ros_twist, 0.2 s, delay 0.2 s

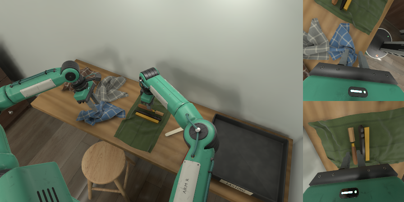R 688 89 56, 1 -1 -100, -100 -5 0, 21. L 528 299 122, 1 -35 -94, -94 -33 11, 31. Base. Camera 133 -191 927, 53 26 -80, 44 -90 0

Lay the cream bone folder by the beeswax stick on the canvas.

right_twist: {linear: {x: -0.035, y: -0.164, z: 0.035}, angular: {x: 0.00, y: -0.01, z: 0.58}}
right_gripper: {position: 0.031}
left_twist: {linear: {x: 0.000, y: -0.002, z: 0.001}, angular: {x: 0.00, y: 0.00, z: 0.00}}
left_gripper: {position: 0.031}
cmd_vel: {linear: {x: 0.000, y: 0.000}, angular: {z: 0.00}}
